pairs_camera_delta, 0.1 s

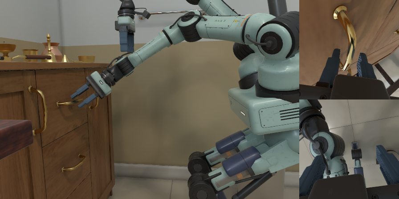R -91 -207 963, 2 99 14, 16 -15 98, 94. L -268 4 869, -75 61 -25, 62 78 1, 33. Camera 457, -2 -99 -14

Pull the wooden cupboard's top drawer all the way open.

R: position x=+0 y=+0 z=+0 | L: position x=-7 y=+6 z=-2 rotation rx=+0.1 ry=+0.0 rz=+0.1
